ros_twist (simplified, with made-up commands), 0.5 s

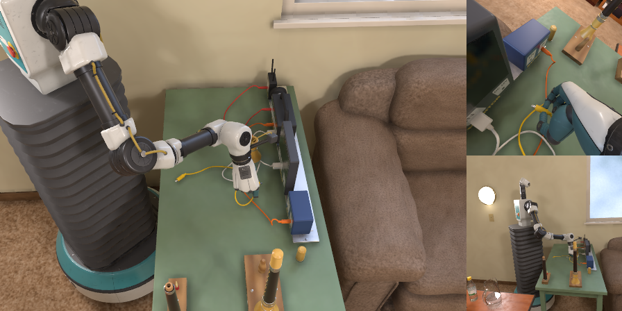R 294 -538 804, 35 20 -92, -50 -79 -36, 0, tips 18 35 106, 19 57 108, 7 45 63, -10 43 56, -22 42 51. Base. Camera -334 -1082 1922, 46 46 -76, 72 -69 1

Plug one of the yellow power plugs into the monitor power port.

twist: {linear: {x: 0.012, y: 0.015, z: 0.003}, angular: {x: -0.24, y: -0.02, z: -0.31}}
gripper: {position: 0.000}
thumb: {thumb_x: 0.000, thumb_y: 0.000, thumb_z: 0.000}
index: {index_x: 0.000, index_y: 0.000, index_z: 0.000}
middle: {middle_x: 0.000, middle_y: 0.000, middle_z: 0.000}
ring: {ring_x: 0.000, ring_y: 0.000, ring_z: 0.000}
little: {little_x: 0.000, little_y: 0.000, little_z: 0.000}
cmd_vel: {linear: {x: 0.000, y: 0.000}, angular: {z: 0.000}}
